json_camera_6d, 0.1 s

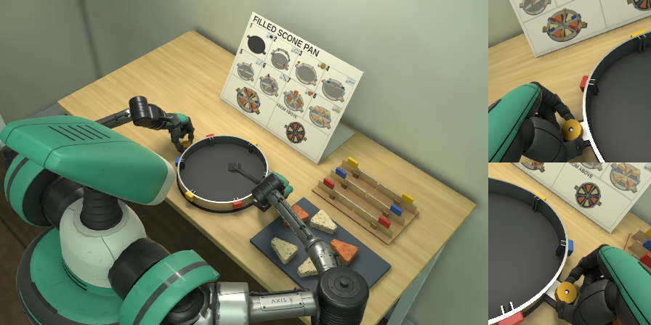R 54 99 1409, -22 56 80, 51 -63 59, 12, tips 15 28 124, 16 66 125, 7 44 71, -10 40 62, -21 39 56. L -175 -54 1543, 18 75 64, -50 63 -59, 12, tips 16 -28 124, 16 -67 125, 7 -43 72, -10 -40 64, -21 -39 58. Base. Camera 2002, 1 -67 -75
{"right": {"position": [0.054, 0.099, 1.409], "rotation": [-0.827, -0.541, 0.149, 0.514, -0.625, 0.587], "gripper": 0.012, "thumb": [0.015, 0.028, 0.124], "index": [0.016, 0.066, 0.125], "middle": [0.007, 0.044, 0.071], "ring": [-0.010, 0.040, 0.062], "little": [-0.021, 0.039, 0.056]}, "left": {"position": [-0.175, -0.054, 1.543], "rotation": [0.847, 0.210, -0.489, -0.499, 0.632, -0.593], "gripper": 0.012, "thumb": [0.016, -0.028, 0.124], "index": [0.016, -0.067, 0.125], "middle": [0.007, -0.043, 0.072], "ring": [-0.010, -0.040, 0.064], "little": [-0.021, -0.039, 0.058]}, "base": [0.000, 0.000, 0.000]}

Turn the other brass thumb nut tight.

{"right": {"position": [0.053, 0.099, 1.408], "rotation": [-0.532, -0.765, 0.363, 0.834, -0.399, 0.382], "gripper": 0.000, "thumb": [0.018, 0.054, 0.114], "index": [0.020, 0.039, 0.114], "middle": [0.007, 0.044, 0.068], "ring": [-0.010, 0.041, 0.061], "little": [-0.020, 0.040, 0.055]}, "left": {"position": [-0.175, -0.055, 1.543], "rotation": [0.555, 0.438, -0.707, -0.823, 0.410, -0.392], "gripper": 0.000, "thumb": [0.018, -0.058, 0.112], "index": [0.020, -0.038, 0.114], "middle": [0.007, -0.043, 0.069], "ring": [-0.010, -0.040, 0.061], "little": [-0.021, -0.039, 0.055]}, "base": [0.000, 0.000, -0.001]}
